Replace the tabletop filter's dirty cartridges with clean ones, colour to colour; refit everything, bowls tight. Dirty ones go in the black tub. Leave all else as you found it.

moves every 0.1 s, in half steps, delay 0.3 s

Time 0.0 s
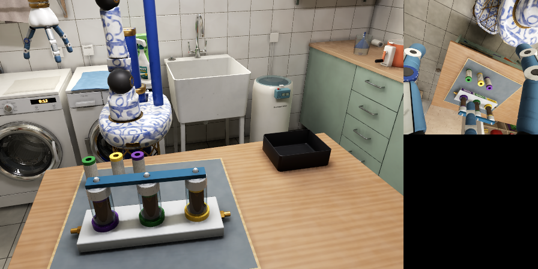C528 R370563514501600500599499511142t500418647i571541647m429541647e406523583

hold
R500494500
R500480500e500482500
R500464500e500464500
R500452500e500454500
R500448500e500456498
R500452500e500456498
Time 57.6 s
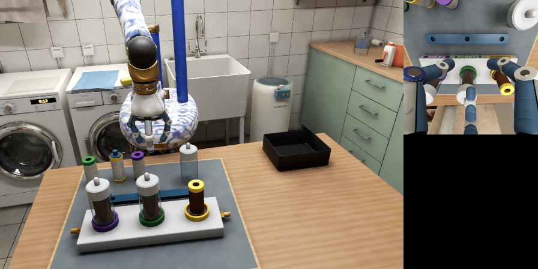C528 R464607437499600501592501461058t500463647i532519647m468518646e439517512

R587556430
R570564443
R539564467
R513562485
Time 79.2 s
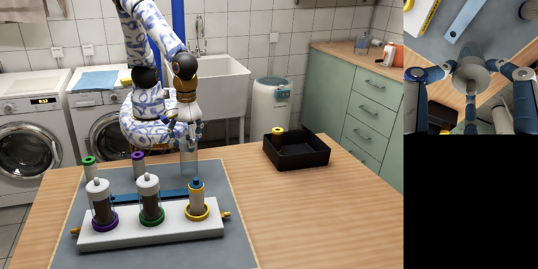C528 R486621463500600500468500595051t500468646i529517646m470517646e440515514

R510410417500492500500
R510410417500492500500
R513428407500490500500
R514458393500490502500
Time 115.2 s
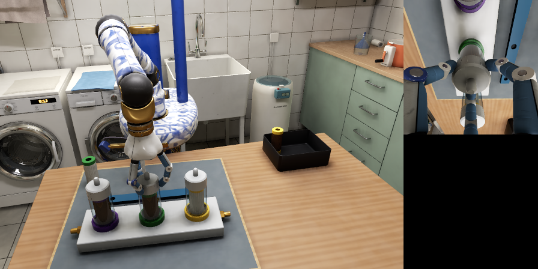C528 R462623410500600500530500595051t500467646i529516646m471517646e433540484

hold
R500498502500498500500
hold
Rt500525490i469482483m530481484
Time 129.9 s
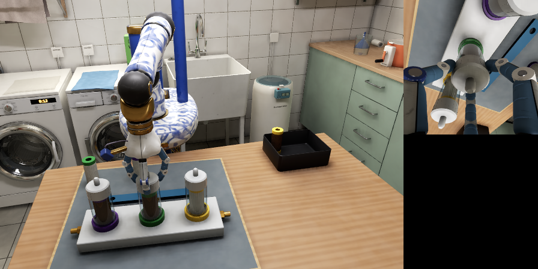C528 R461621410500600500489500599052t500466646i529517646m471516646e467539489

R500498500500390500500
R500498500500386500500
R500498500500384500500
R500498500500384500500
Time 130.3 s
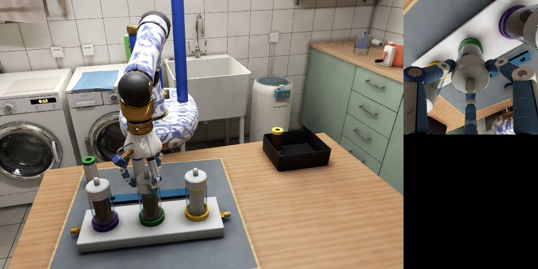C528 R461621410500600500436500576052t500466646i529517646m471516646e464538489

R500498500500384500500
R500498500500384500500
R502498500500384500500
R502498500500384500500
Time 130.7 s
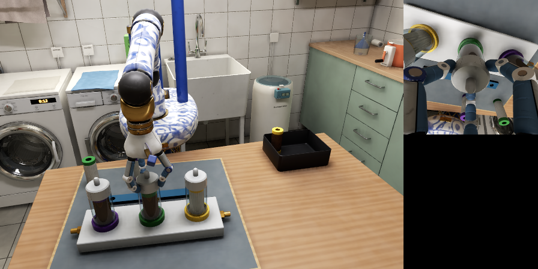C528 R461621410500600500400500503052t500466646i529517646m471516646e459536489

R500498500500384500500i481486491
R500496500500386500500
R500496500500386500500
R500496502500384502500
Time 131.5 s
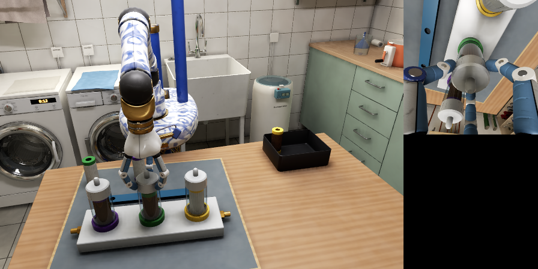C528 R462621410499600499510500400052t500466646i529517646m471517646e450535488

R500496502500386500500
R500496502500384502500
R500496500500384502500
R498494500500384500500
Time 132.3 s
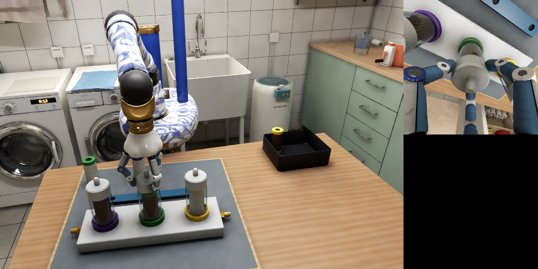C528 R462621410500600500598500521052t500466646i529517646m471517646e440536486

R498494500500384500500
R498492500500384500500
R500492500500394502500i481485491
R500492500500410502500
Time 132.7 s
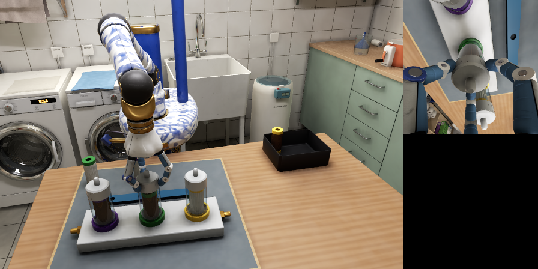C528 R462621410500600500549500587052t500466646i529517646m471517646e435538485

R500496500500436500500
R500500500500470500500
R500500500500492500500
hold
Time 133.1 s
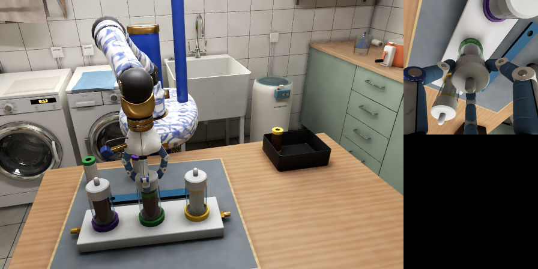C528 R462619410500600500480500598052t500465646i530516646m472517645e431540484

hold
R500478502
R500454502
R500432502
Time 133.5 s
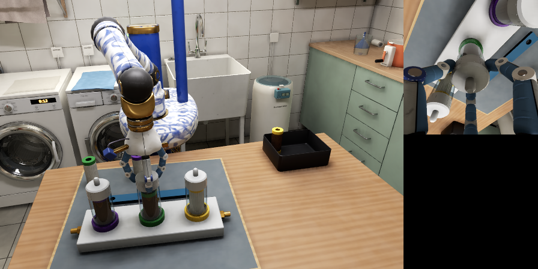C528 R462620410500600500472500596052t500465646i530516646m472517645e430541483

R500418502
R500412502
R500410502
R502410504502502500500i480487491m517489493
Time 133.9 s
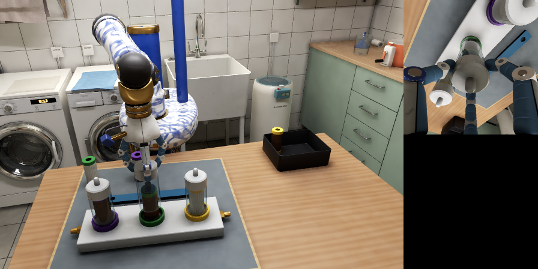C528 R462609410500600500472500596052t500465646i530516646m472517645e431538485

R503414512502508500500
R509436545500536500500
R514460581498564500500
R519492604500582500500
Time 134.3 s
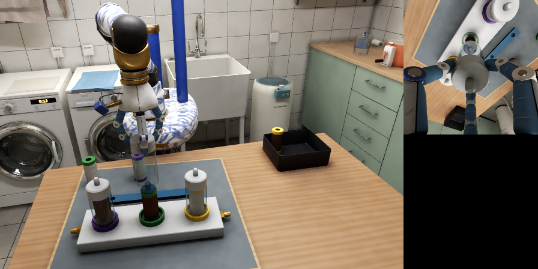C528 R462590411500600500474500596052t500465646i530516646m472516645e434536487

R520524610500588500500
R519556604500584500500
R517576597502578498500
R517586592502574498500
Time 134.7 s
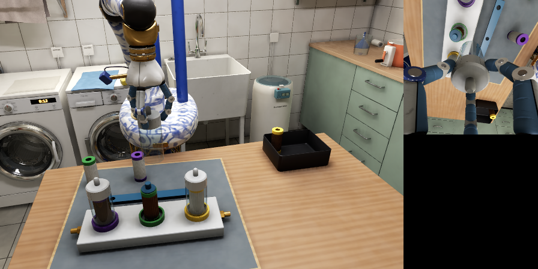C528 R465584428500600499520501598052t500465646i529516646m472516645e434524501

R518588590500572498500
R516590587500568498500
R512592579502562500500
R508598551502542500500
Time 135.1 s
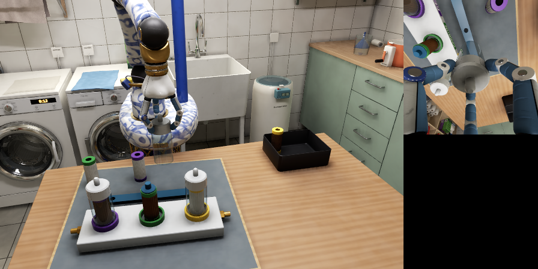C528 R469601448500600499570501571052t500465646i529516646m472516645e438514518

R506598525500522500500
R501580508m517488493
R500556502
R500534500
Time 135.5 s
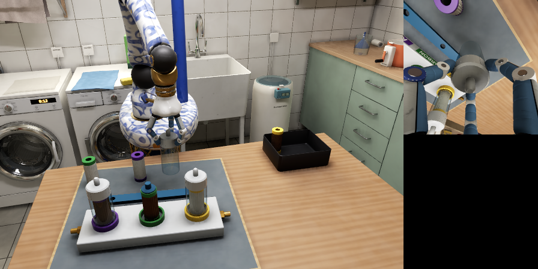C528 R471621462500600500592501540052t500465646i529516646m472516645e441512523

R500522498
hold
hold
R498508500
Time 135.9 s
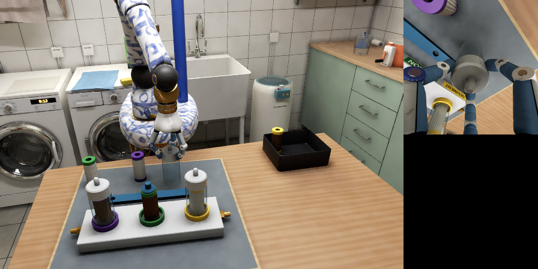C528 R471632463500600500592501539051t500465646i529516646m471516645e440515515

hold
Rt500513497i486490495m513492496
R500504500500498500500t500504499i495496499m505497499
R500502500500494500500t500499500i500500501m499500500
R498502500500492500500t500499500i501500500m499501500
R498502500500492500500t500499500i501501500m499501500
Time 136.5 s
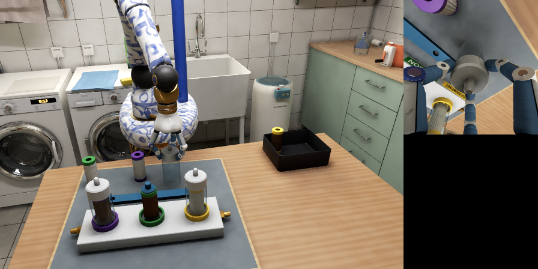C528 R471632463499600499592501539052t500465646i529516645m471515645e440515515

R500500500500492500500t500498500i502501500m499501500
R500496500500492500500t500496500i503502500m497502500
R500480500
R500460500t500499500i503502500m497502500
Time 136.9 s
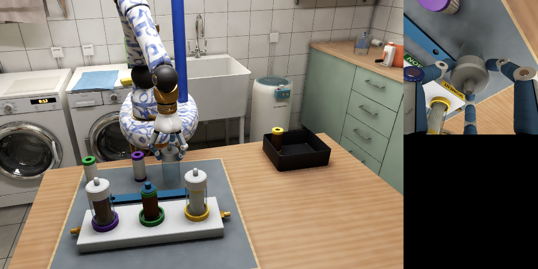C528 R471632463499600499590501543056t500462646i531517646m469517646e440515515

R500438502502500500500t500499500i503502500m498502500
R500424498502502500500m498502501
R495420480502510500500
R491426457500520500500
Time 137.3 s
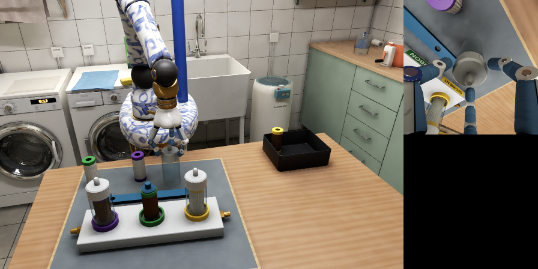C528 R471627463499600499589501546063t500459646i534519646m466519646e440514518

R484450421500536498500
R480474394500550498500
R477490378500558500500
R477492378500560500500e489550405
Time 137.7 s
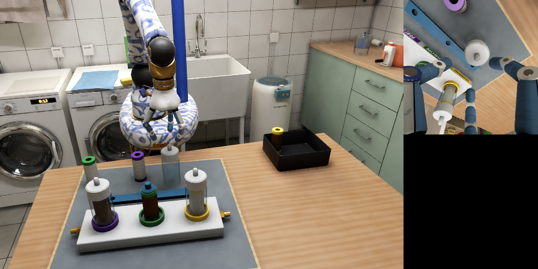C528 R470611456500600499593501537067t500459646i535520646m464520646e441512524

R477492378498558500500
R477494380498558500500
R480512394498552500500
R484530415498542500500
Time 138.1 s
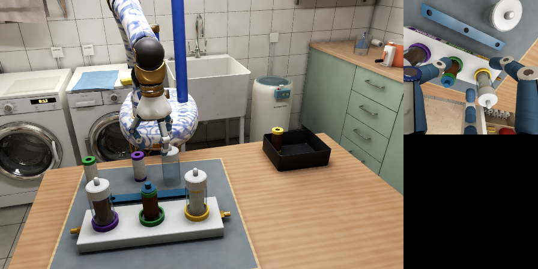C528 R466608432500600501600500496067t500459646i535520646m464520646e438520506

R490538449498524502500
R495536480498510502500
R500522496
hold
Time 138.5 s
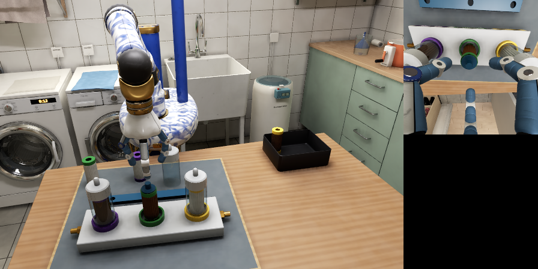C528 R462611411500600501593500464067t500459646i535520646m464520646e440533489

hold
hold
R500510500t500502500i498499500m503499500
R500522500t500508500i493497500m507496500
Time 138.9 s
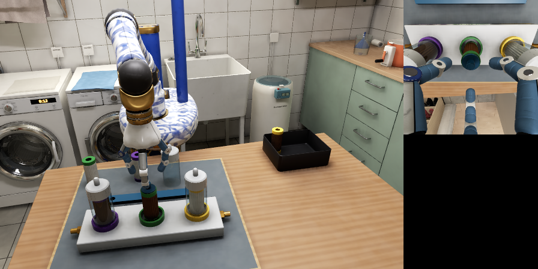C528 R462615410500600500592501462067t500459646i535520646m464520646e440536487

R500524500t500511500i490495500m510494500
R500522502t500511500i490495500m510494500
R500518500t500511500i491494500m510494500
R500516500t500505501i497498501m504498500
R500514500t500504499i494496499m507497498
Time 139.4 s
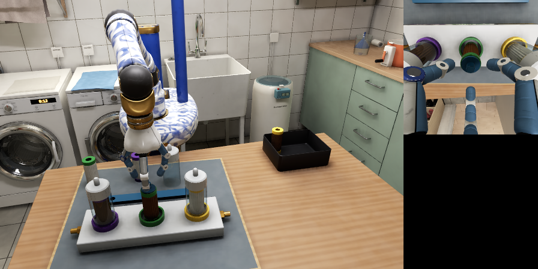C528 R462619410500600500592501462053t500466646i530518646m470517647e440536486

R498512500t500501500i499499500m502499500
R498508500t500501500i499499500m501500500
Rt500507498i492496497m508496497
Rt500501500i499500500m501499500
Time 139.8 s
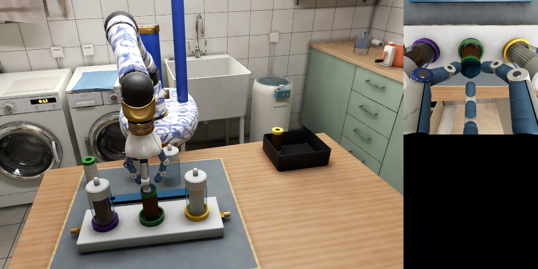C528 R462622410500600500592501462035t500475647i522513646m478512646e440537485

Rt500502499i497498499m503498499
Rt500499501i502501502m498501502
Rt500503501i498499501m502499501
Ri498499501m502499501
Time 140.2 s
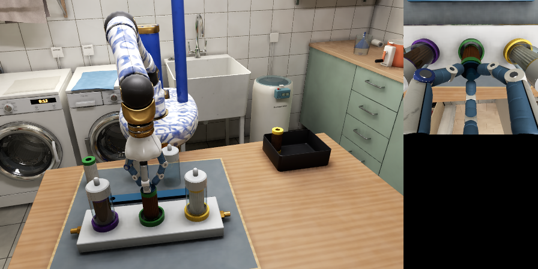C528 R462623410500600500592500462024t500480645i517510645m484510645e440537485

Rt500504500i496498500m503498500
Rt500505500i501500500m504498500
Ri501500500m504498500
Rt500504500m504498500
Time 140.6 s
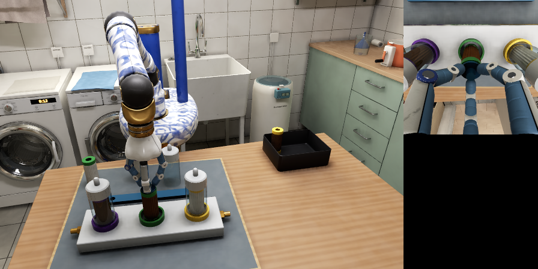C528 R462623410500600500592500462022t500481646i517510647m484509646e440537485

Rt500501500m500499500
Rt500505497i492496497m506496496
Rt500511494i485492492m513491491
Rt500512494i485491492m515491491
Rt500508496i490494495m510494494
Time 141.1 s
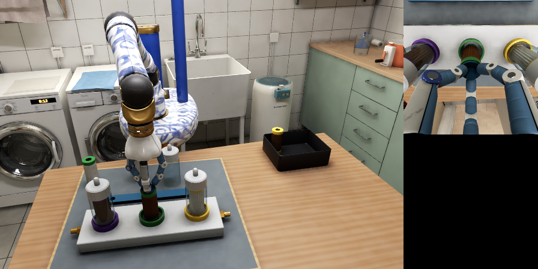C528 R462623410500600500592500462017t500485647i517510647m487508647e440537485

hold
Ri490495495
R500498500
R500494500
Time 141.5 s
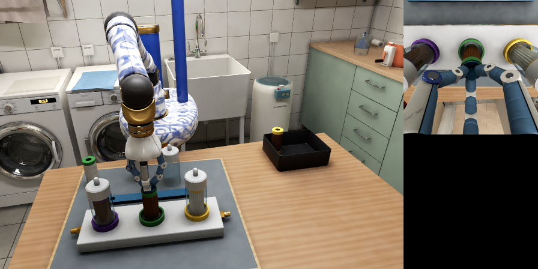C528 R462623410500600500592500462011t500488645i514507645m490506645e440537485

R500490500
R500488500
R500488502
R500484502
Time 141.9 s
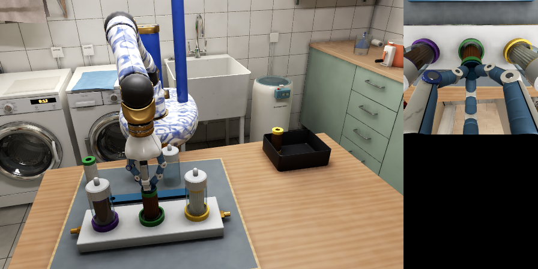C528 R462623410500600500592500462011t500488645i514508645m490506645e440537485

R500480500t500508496i489494494m510493494
R500486500t500510495i487493493m512492493
Rt500511494i485492491m514491491
Rt500507497i490494495m509494495
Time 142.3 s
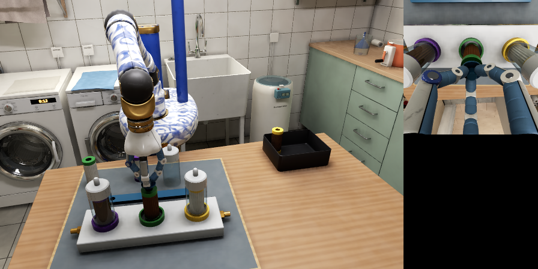C528 R462620410500600500592500462011t500488645i514508645m490506645e440536486

hold
R500498500
R496482504t500508496
R487464511
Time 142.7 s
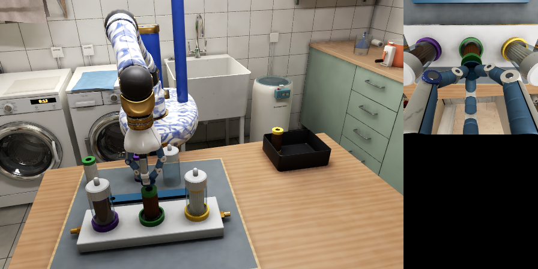C528 R462619410500600500592500462011t500487645i513507645m489506645e440536486

R461464535
R436474559500500498500
R414484576
R408492584t500509495i488493493m511493494
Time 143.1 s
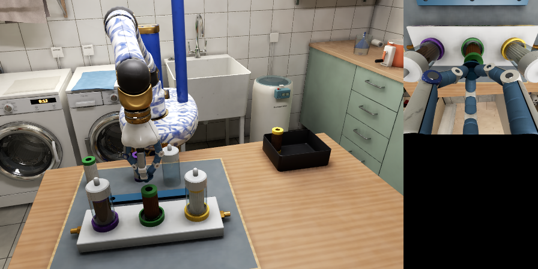C528 R460614412500600500592500462011t500487645i514507645m489506645e440534488

R408498586t500511494i486492492m513492492
R406502585t500512493i485491490m515491491
R406504583t500512494
R406506583i485491491
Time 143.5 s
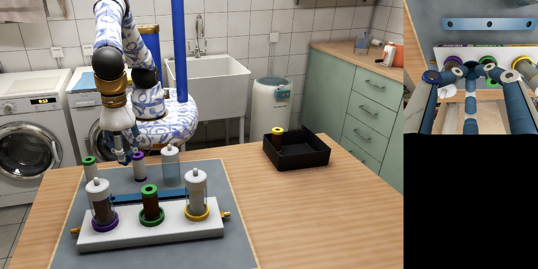C528 R442611428501600499592499461011t500488645i513507645m489506645e432523503

R406508583m514491491
R406510583
R414514578
R427518565
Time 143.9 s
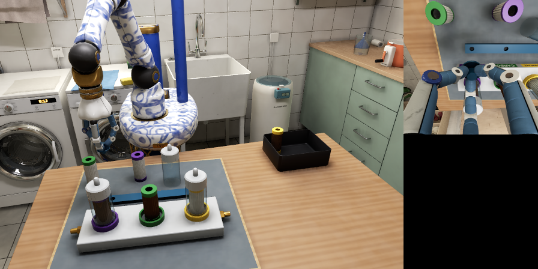C528 R422612446501600499592499461010t500488645i513507645m490506645e429515518

R453526541
R479532518
R494524506t500508496i490494495m509495495
hold
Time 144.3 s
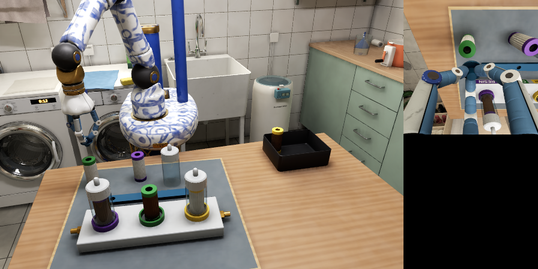C528 R405616461501600499592499461010t500488645i513507645m489506645e428512528

hold
Rm509494495
hold
hold
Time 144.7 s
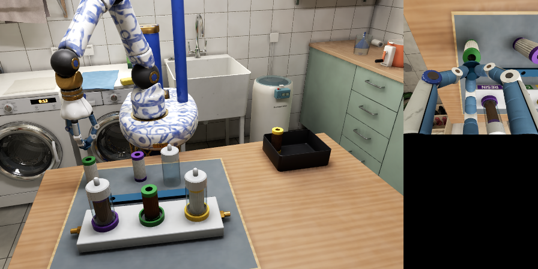C528 R404620462501600500592499461011t500488645i514507645m489506645e426512527

R500516500
R500534498500500502500
R502544498
R502542500
R500530500
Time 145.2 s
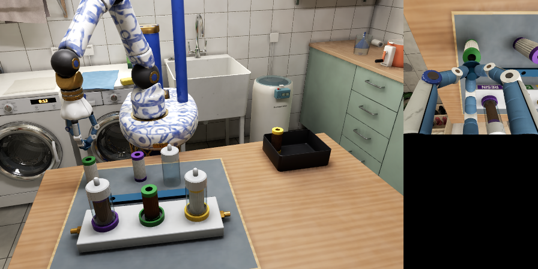C528 R404621462500600500592499461011t500488645i514507645m489506645e426513526

R498520500
R500516502
R500516502
R500518500i489493494
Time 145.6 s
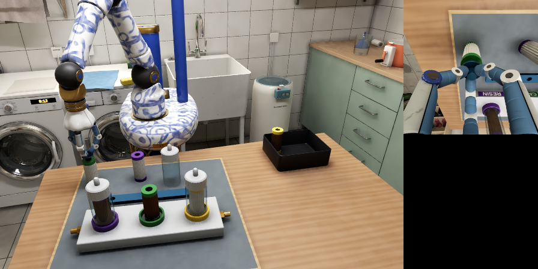C528 R404629462500600500592500461011t500488645i514507645m489506645e423514522

R500522498t500510495i487492492m511492493
R500524498t500511494i485491491m513491492
R500524498t500512494m514491492
R500524498i485492491m515491490
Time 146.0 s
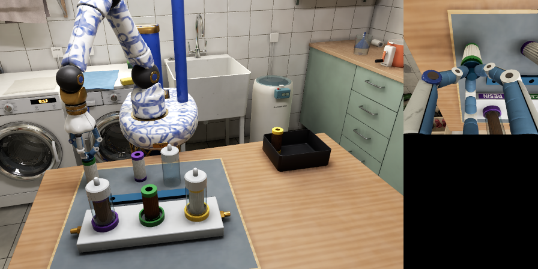C528 R404631462500600500592500461011t500488645i513507645m489506645e423515521

Ri485492492
hold
hold
R500520498t500506498i492495497m508495496
R500516498t500499500i499500500m501500500
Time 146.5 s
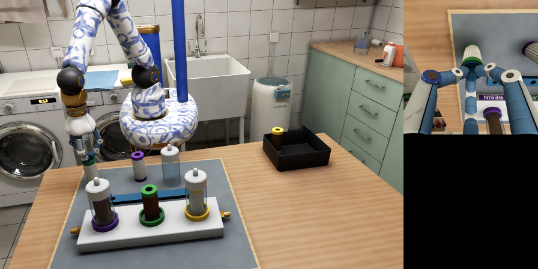C528 R404633462499600500592501461010t500489644i513508644m490506644e422515520

R500512498i501500500m499500500
R500508498t500498500i501501500m499501500
R500504500t500498500i502501500m498501500
R500498500t500497501i502502501m497502501
R502478500t500487502i510506502m489506502
R504456498t500478502i517510502m482510502
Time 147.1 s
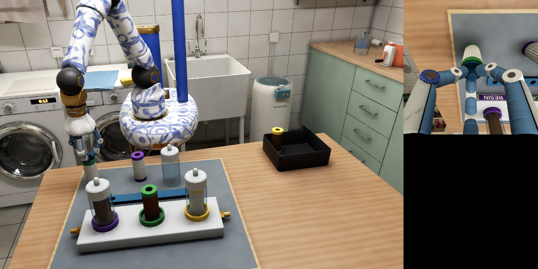C528 R404633462499600500592500461013t500487644i515508644m489507644e422515520

R513434491t500480502i516509502m483509502
R528424476t500489501i509505501m489506501
R556436450i503502500
R579456430
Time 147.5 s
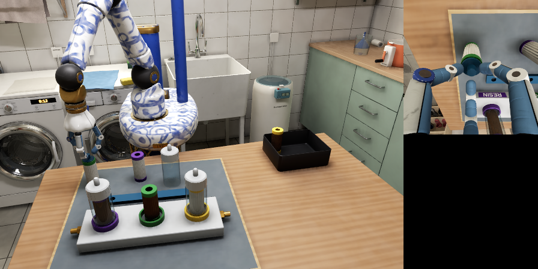C528 R404628462500600499592500461036t500474646i524514646m479512646e424514523

R590470416
R594472415e500518448
R594474417
R594476417
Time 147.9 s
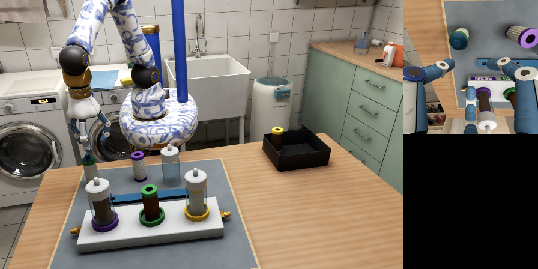C528 R415615452499600500592501461058t500463647i532519646m469518647e428513523

R596484415
R596494415
R594508417
R588522418
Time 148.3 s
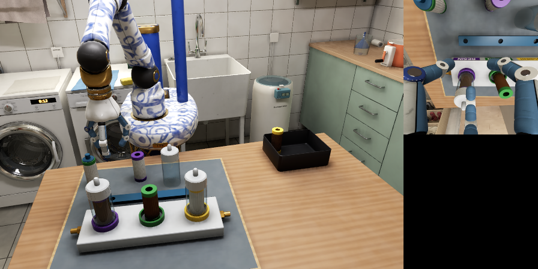C528 R435609435499600501592501461058t500463647i532519646m469518647e430518511

R573542431
R554558450
R528560472
R509556491
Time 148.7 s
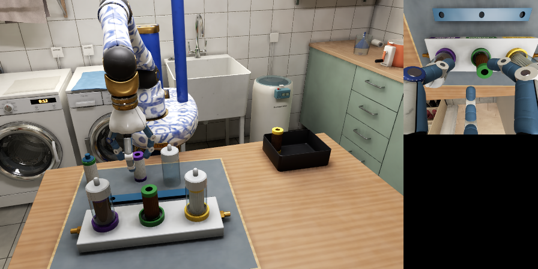C528 R455611417499600501592501462058t500463647i532519646m469518647e436529493

R500548498
R498540500
R500524500
hold
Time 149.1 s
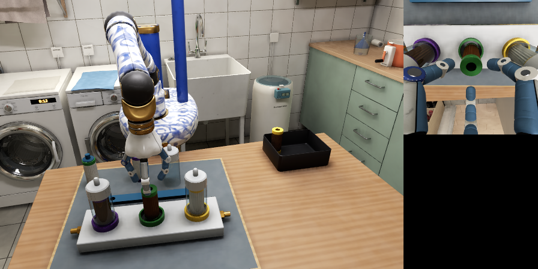C528 R462622410499600501592501462058t500463647i532519646m468518647e440537485

hold
hold
Rt500503500i498499501m502498500
Rt500509500i494496501m507496500
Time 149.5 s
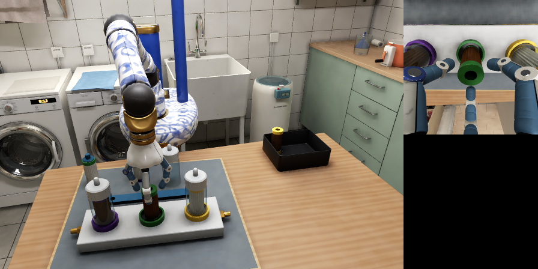C528 R462628410500600500592501462058t500463647i532519646m469518647e440539484

Rt500512500i490494500m511494500
Rt500513500i489494500m511494500
Rt500506500i493496500m505497500
Rt500503498i496497498m503498498
Rt500509495i489493494m511494494
